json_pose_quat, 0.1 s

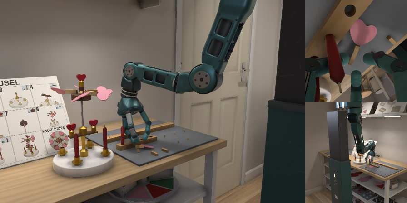R 384 155 855, -43 -1 -90, -88 -21 42, 27, tips 0 -22 152, 19 11 152, -18 11 152. Base. Camera -368 689 1162, 77 -61 -18, -62 -78 0
{"arm": {"position": [0.384, 0.155, 0.855], "rotation": [0.142, 0.759, -0.612, -0.170], "gripper": 0.027, "thumb": [0.000, -0.022, 0.152], "index": [0.019, 0.011, 0.152], "middle": [-0.018, 0.011, 0.152]}, "base": [0.000, 0.000, 0.000]}

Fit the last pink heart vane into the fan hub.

{"arm": {"position": [0.375, 0.154, 0.838], "rotation": [0.142, 0.762, -0.608, -0.172], "thumb": [0.000, -0.021, 0.153], "index": [0.018, 0.010, 0.152], "middle": [-0.019, 0.011, 0.152]}}
